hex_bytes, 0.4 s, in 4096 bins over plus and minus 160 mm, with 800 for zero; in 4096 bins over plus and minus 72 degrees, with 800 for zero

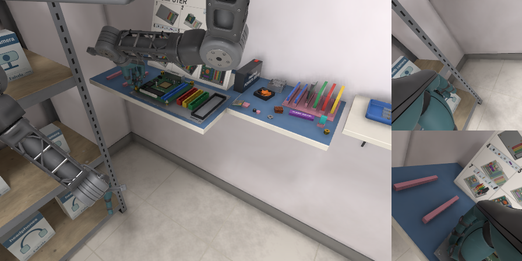R -232 448 807, -1 100 -1, 33 1 94, 2, tips 18 39 123, 23 54 123, 6 59 125, -10 41 61. L -309 732 498, 0 100 -1, 34 -1 -94, 96, tips 15 12 123, 21 -106 124, 4 -106 125, -13 -107 122. Camera 1364, 0 64 77, 100 0 0

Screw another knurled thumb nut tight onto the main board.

7FB8017FD7FD801816FFF80E8108047FD7F48077FD80280D8008077DA8007FF800800800800000800800800800800800800800800800800800
